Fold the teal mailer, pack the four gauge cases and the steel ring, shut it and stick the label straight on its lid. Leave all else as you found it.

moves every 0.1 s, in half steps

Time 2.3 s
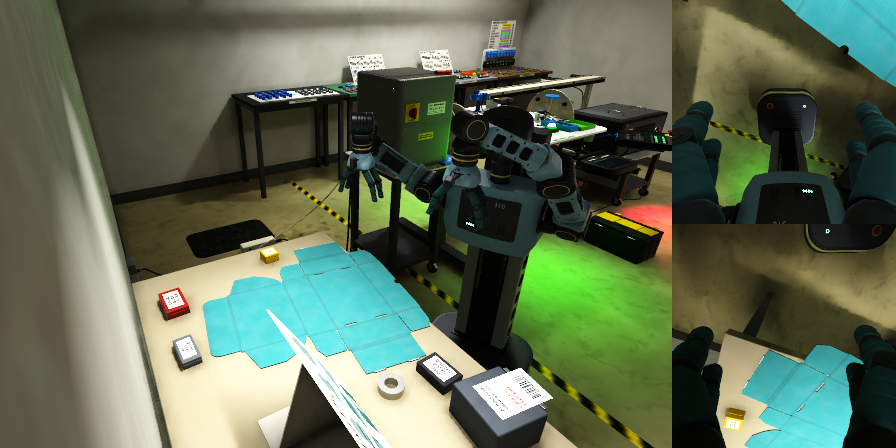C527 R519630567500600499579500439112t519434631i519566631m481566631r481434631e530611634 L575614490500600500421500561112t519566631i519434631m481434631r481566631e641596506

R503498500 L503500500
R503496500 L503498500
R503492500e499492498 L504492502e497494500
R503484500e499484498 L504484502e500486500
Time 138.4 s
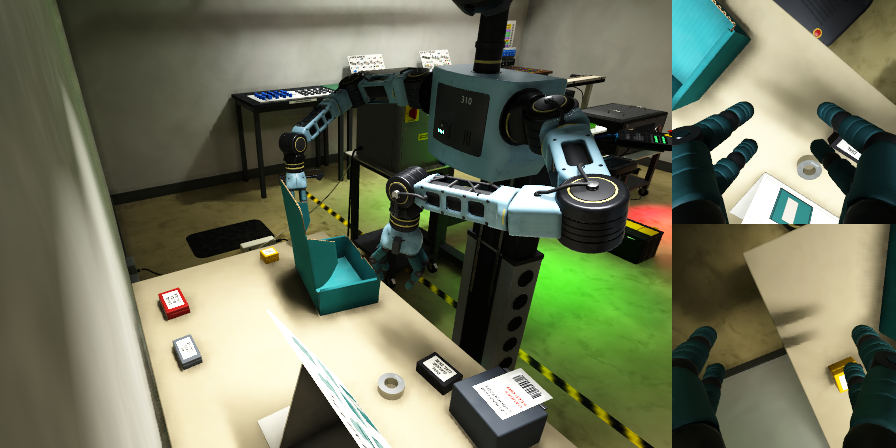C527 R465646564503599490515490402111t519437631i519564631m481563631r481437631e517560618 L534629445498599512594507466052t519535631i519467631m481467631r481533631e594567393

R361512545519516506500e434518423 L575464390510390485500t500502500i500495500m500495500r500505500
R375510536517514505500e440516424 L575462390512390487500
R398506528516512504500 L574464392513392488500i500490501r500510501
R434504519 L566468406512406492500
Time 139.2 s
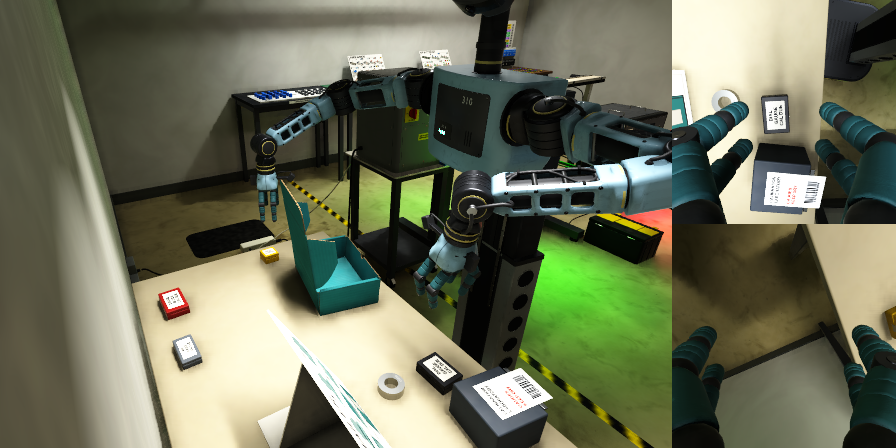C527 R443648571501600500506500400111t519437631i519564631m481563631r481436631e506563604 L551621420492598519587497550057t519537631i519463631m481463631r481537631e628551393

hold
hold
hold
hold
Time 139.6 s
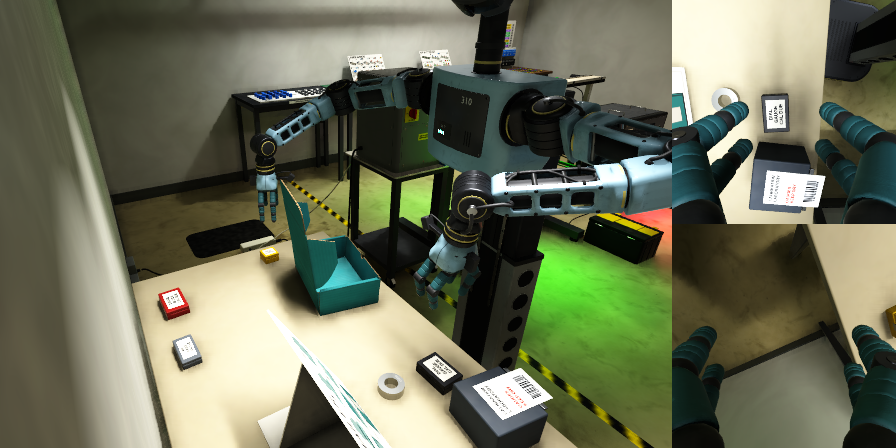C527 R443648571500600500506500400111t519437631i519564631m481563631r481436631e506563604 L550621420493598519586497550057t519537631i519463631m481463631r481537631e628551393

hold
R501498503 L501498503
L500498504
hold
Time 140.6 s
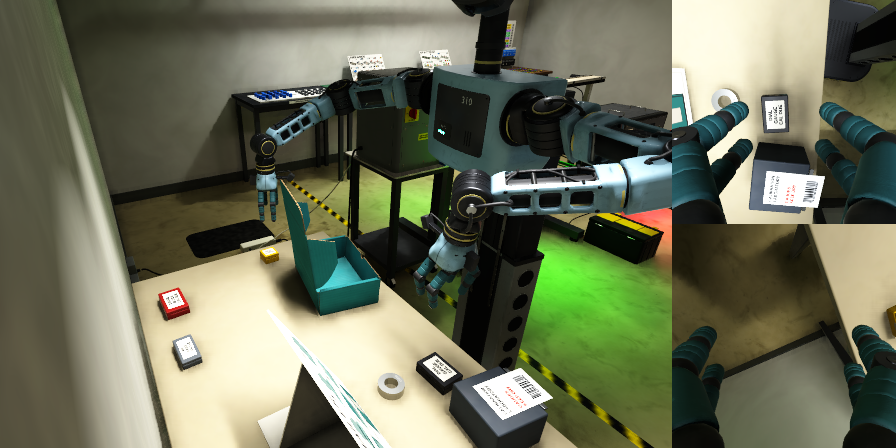C527 R443648572500600500506500400111t519437631i519564631m481563631r481436631e506563604 L550621420493598519586497550057t519537631i519463631m481463631r481537631e628551393

B513496520
B522494535
B530492549
B538490560
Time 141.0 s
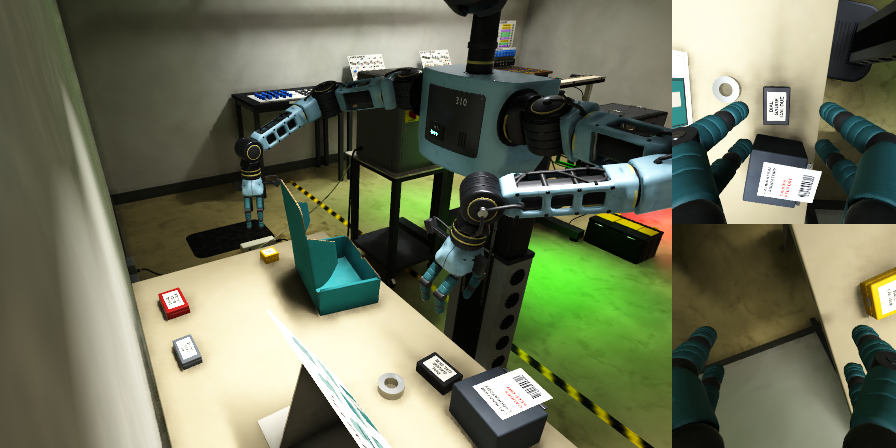C527 R431647556500600500516500401111t519437631i519564631m481563631r481436631e489563593 L552620415491598518581497558057t519537631i519463631m481463631r481537631e631551395

B543489568
B546489573
B547489575
B546490574
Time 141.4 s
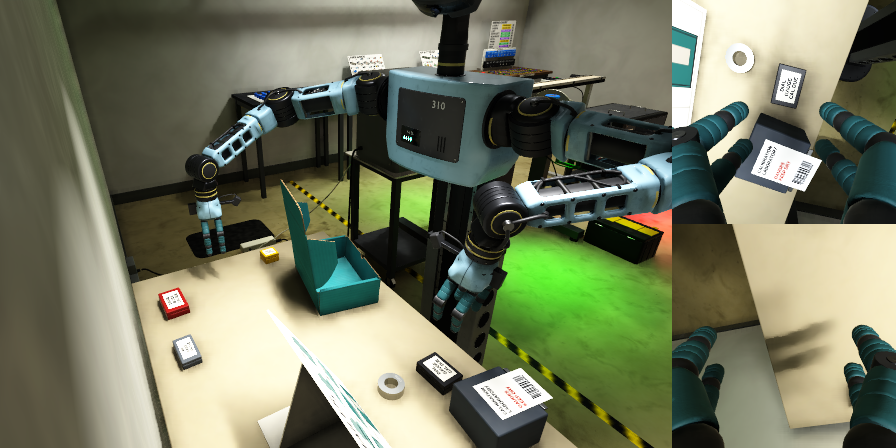C527 R407648516501600500536500407111t519437631i519564631m481563631r481436631e457563565 L555621403487598516568497574057t519537631i519463631m481463631r481537631e637551400

B543490569
B537491560
B530492549
B522494536
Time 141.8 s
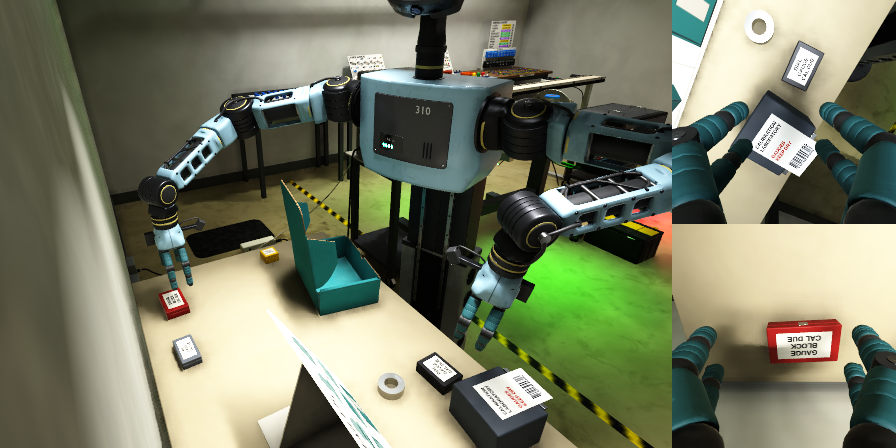C527 R394648478500600501552500415111t519437631i519564631m481563631r481436631e435563536 L560621394485598513553497585057t519537631i519463631m481463631r481537631e642551406

B513496521
hold
hold
hold
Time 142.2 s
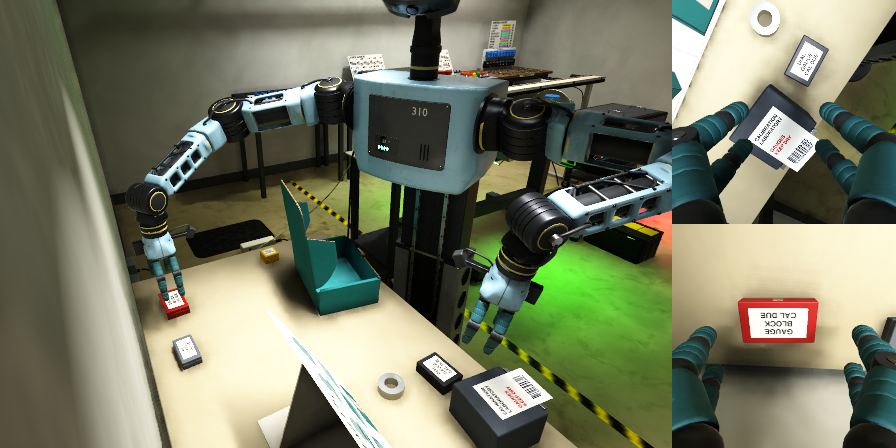C527 R393648470500600501555500417111t519437631i519564631m481563631r481436631e431563530 L562621392484598513550497587057t519537631i519463631m481463631r481537631e643551408

hold
hold
hold
hold
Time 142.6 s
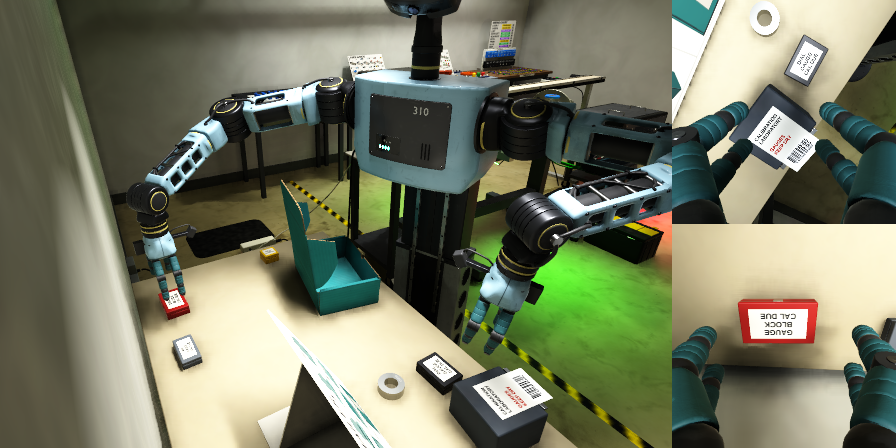C527 R393648470500600501555500417111t519437631i519564631m481563631r481436631e431563529 L562621392484598513550497587057t519537631i519463631m481463631r481537631e642551407

hold
R503520508
R503544510500502500500
R501564512
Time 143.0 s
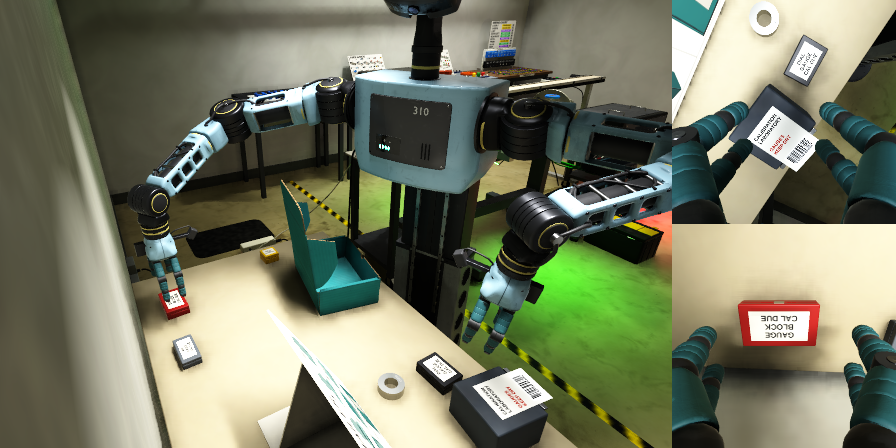C527 R393650471500600500555500417111t519437631i519564631m481563631r481436631e432564529 L562621392484598513550497587057t519537631i519463631m481463631r481537631e643551407

R501570512498504501500
R502564509498502501500
R502556509
R502548506
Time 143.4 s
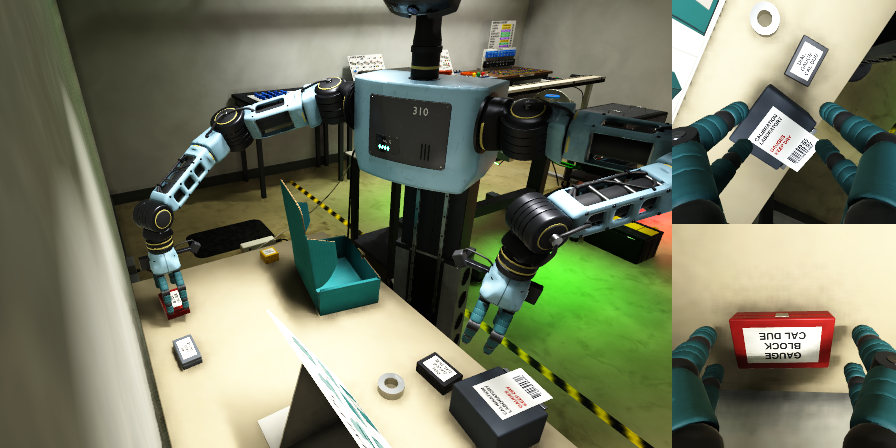C527 R393661472500600500554500416111t519437631i519564631m481563631r481436631e433569526 L562621392484598513550497587057t519537631i519463631m481463631r481537631e643551407

R502542503
R501530502
R501516502
hold
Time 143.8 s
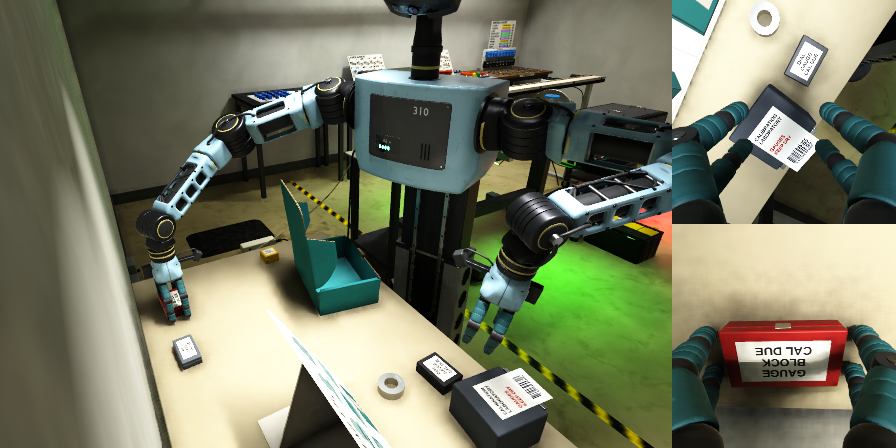C527 R393666472500600500554500416111t519437631i519564631m481563631r481436631e434572524 L562621392484598513550497587057t519537631i519463631m481463631r481537631e643551407

hold
hold
hold
Rt500506500i500495500m500494500r500506500
Rt500512500i500489500m500488500r500513500
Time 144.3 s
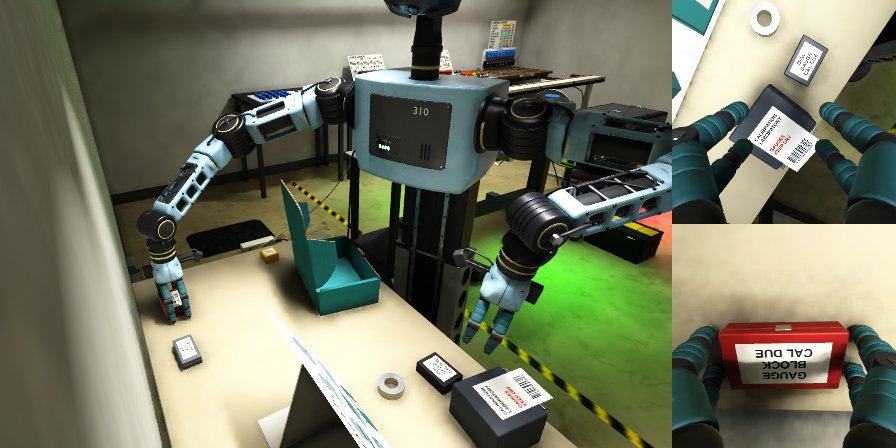C527 R393666472500600500554500416109t519438631i519563632m481562631r481437631e434572524 L562621392484598513550497587057t519537631i519463631m481463631r481537631e643551407

Rt500511500i500489500m500488500r500512500
Rt500504500i500490500m500496500r500505500
Ri500501500
Rt500514501i500480502m500478502r500522502
Rt500530499i500458498m500456497r500544496
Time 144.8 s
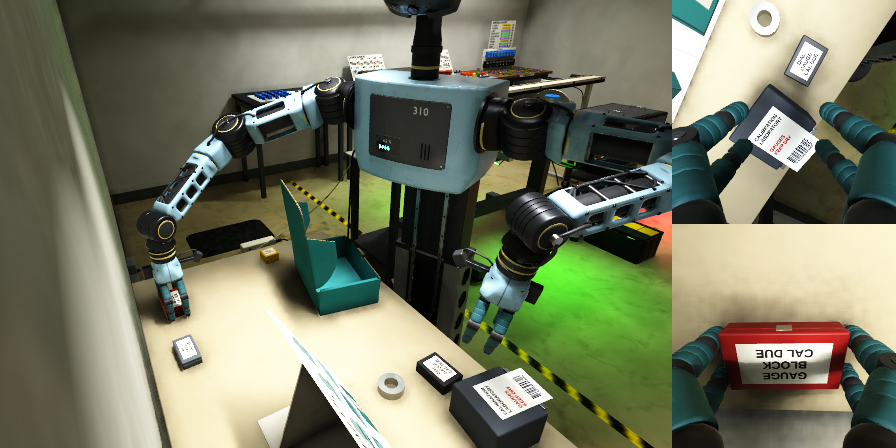C527 R393667472500600500554500416092t519447631i519554632m481554631r481447631e434572524 L562621392484598513550497587057t519537631i519463631m481463631r481537631e643551407

Rt500540495i500442489m500441487r500558487
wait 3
R501490502t500537496m500442488
R501480502
R501460502
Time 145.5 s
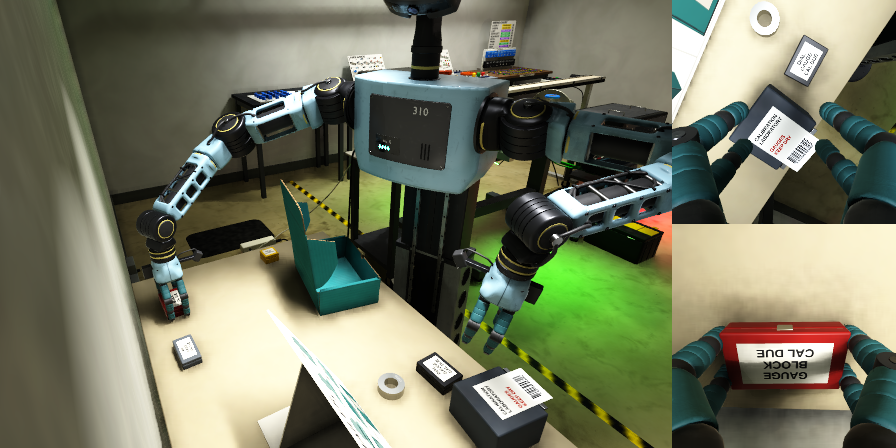C527 R393666472500600500554500416088t519449631i519553632m481553632r481449632e433571524 L562621392484598513550497587057t519537631i519463631m481463631r481537631e643551407

R501444502
R501430502
R503428500e492464522
R503444500
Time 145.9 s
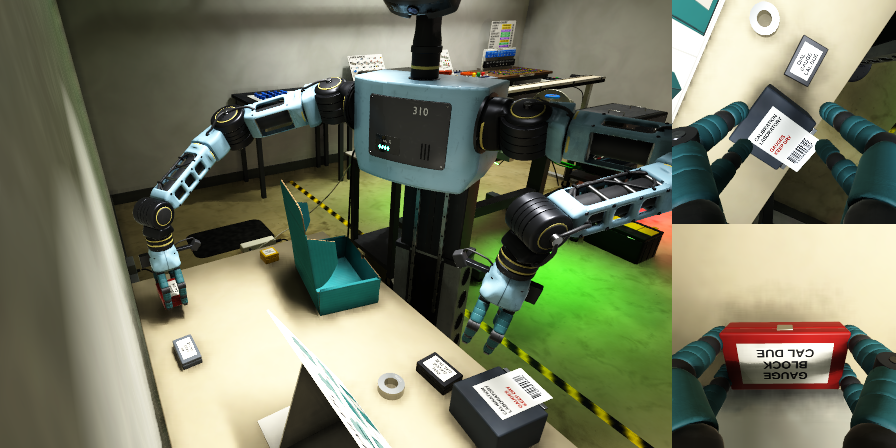C527 R393657472500600500554500416088t519449631i519553632m481553632r481449632e432567529 L562621392484598513550497587057t519537631i519463631m481463631r481537631e643551407

hold
hold
hold
R501496502
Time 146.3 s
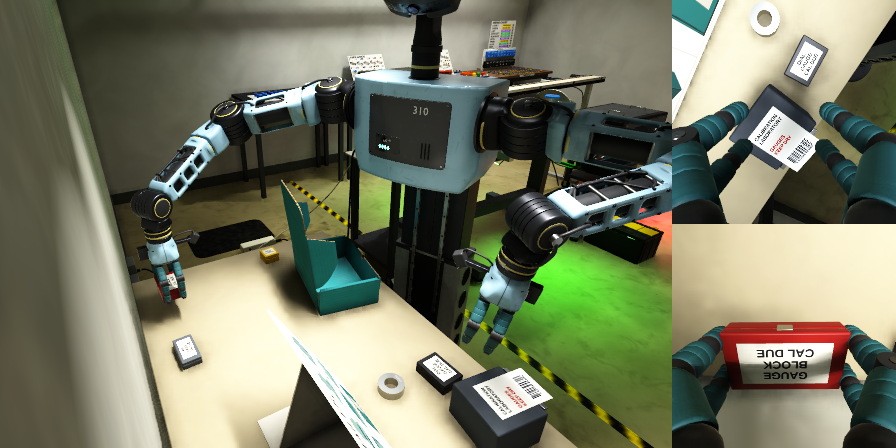C527 R393653472500600500554500416088t519449631i519553632m481553632r481449632e432565530 L562621392484598513550497587057t519537631i519463631m481463631r481537631e643551407

hold
hold
B500500495
B500500485
B500500474
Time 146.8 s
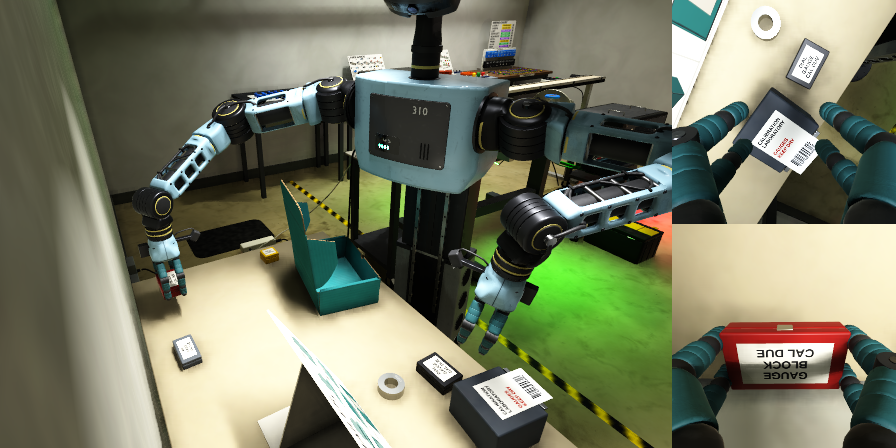C527 R393653475500600500552500415088t519449631i519553632m481553632r481449632e432565532 L560621392484598513552497586057t519537631i519463631m481463631r481537631e641551406

B500500464
B500500454
B500501445
B500501437
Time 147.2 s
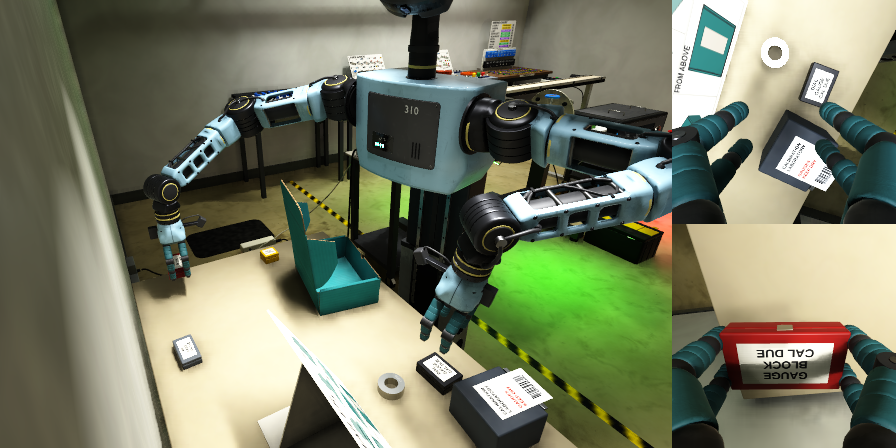C527 R390653496500600500541500409088t519449631i519553632m481553632r481449632e437565548 L545621392486598515562497578057t519537631i519463631m481463631r481537631e628551395

B500500430
B500500425
B499500422
B499501419
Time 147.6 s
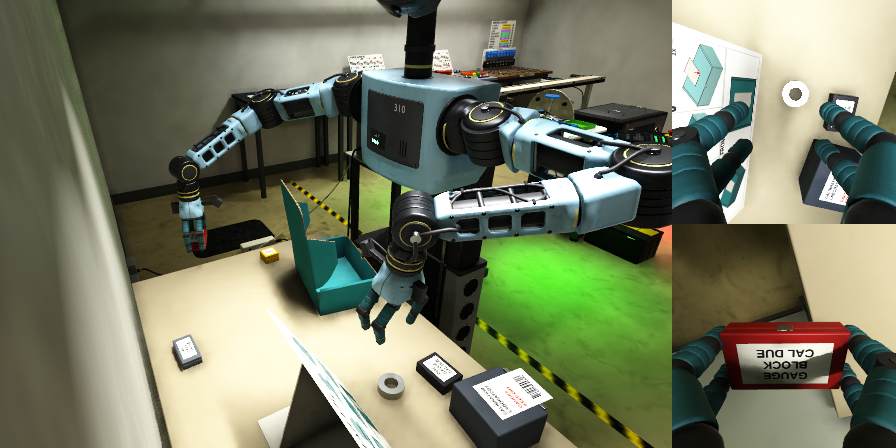C527 R394653537500600500517500402088t519449631i519553632m481553632r481449632e450565572 L519621398490598518579497561057t519537631i519463631m481463631r481537631e603551383

B500501418
B500501419
B500500421
B500500425
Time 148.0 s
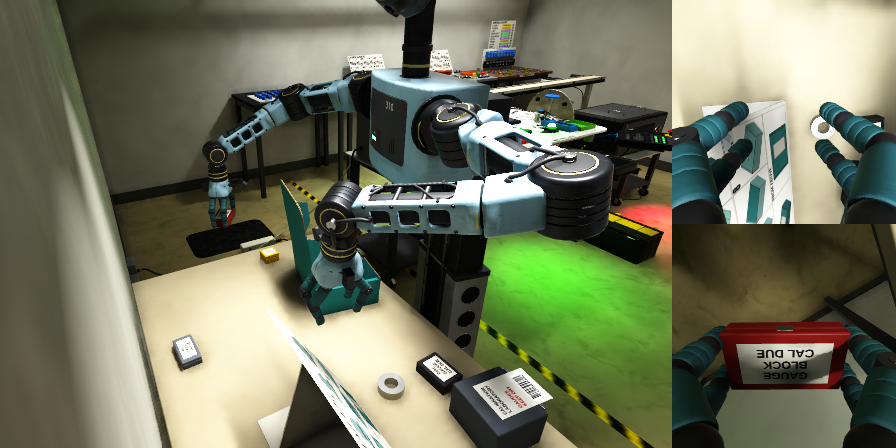C527 R407653574500600500494500400088t519449631i519553632m481553632r481449632e469565595 L495621410495598520592497540057t519537631i519463631m481463631r481537631e573551375

B500500430
B500500437
B500501444
B500501453
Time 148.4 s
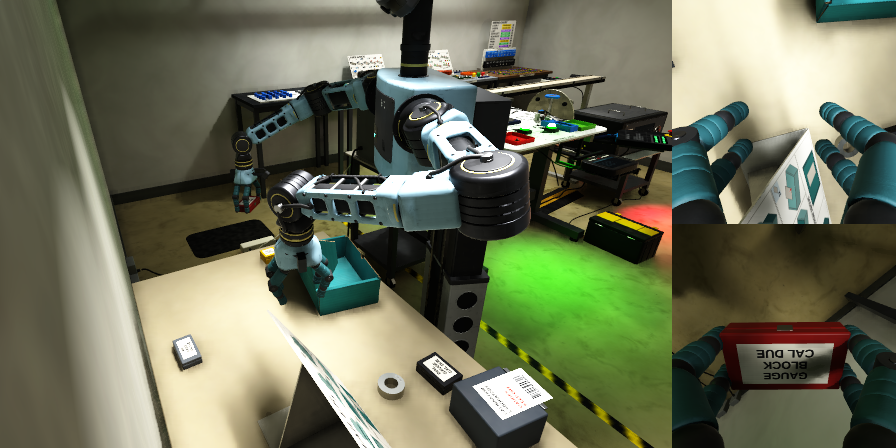C527 R422653600500600500476500403088t519449631i519553632m481553632r481449632e488565610 L480620423498598520597497523057t519537631i519463631m481463631r481537631e548551374

B500500463
B500500473
B500500484
hold
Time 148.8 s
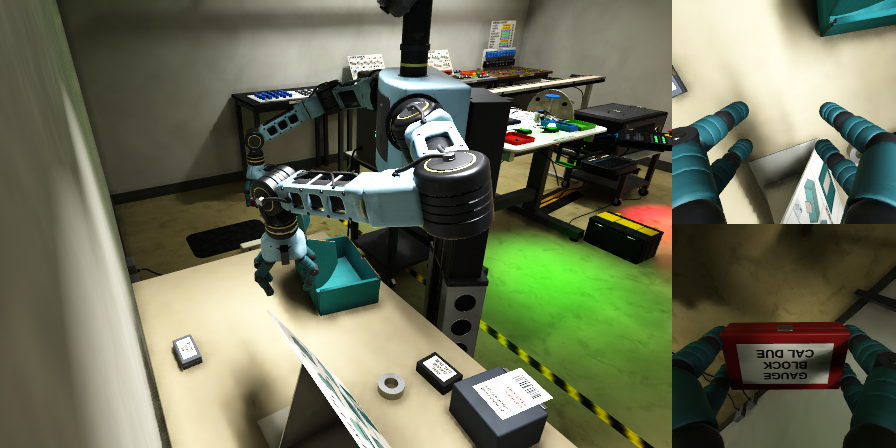C527 R429653609500600500469500405088t519449631i519553632m481553632r481449632e498565616 L474621428500598520599497516057t519537631i519463631m481463631r481537631e537551375

hold
hold
hold
hold
hold
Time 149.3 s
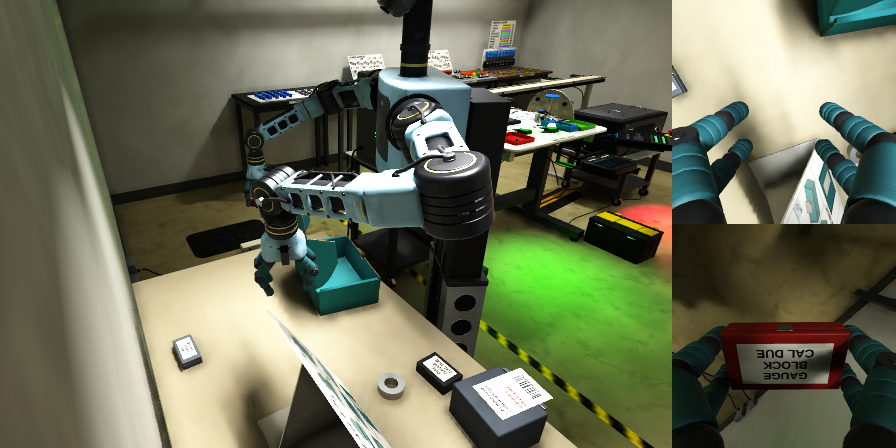C527 R429653609500600500469500405088t519449631i519553632m481553632r481449632e498565616 L474621428500598520599497516057t519537631i519463631m481463631r481537631e537551375

R515492478500496500500 L482510502498496500500
R527488453500492500500 L458524501496492500500
R544480419500486500500 L428540502492486500500
R557476396500480500500 L404554501490480500500
